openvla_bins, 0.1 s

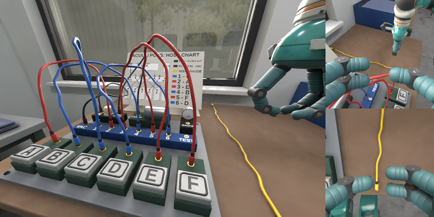R 225 15 207, 0 93 37, 99 4 -11, 14, tips 0 -16 129, 12 15 130, -12 15 130. L -54 -206 160, 90 33 29, 15 38 -91, 22, tips 0 20 129, 12 -19 130, -12 -19 130. Base. Head 0 23. Camera 251, 0 -92 -39

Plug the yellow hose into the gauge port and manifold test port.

128 128 128 128 128 128 29 128 128 128 128 128 128 128 128 128 128 128 128 128 128 128 44 128 128 128 128 128 128 128 128 128 128 128 128 128 128
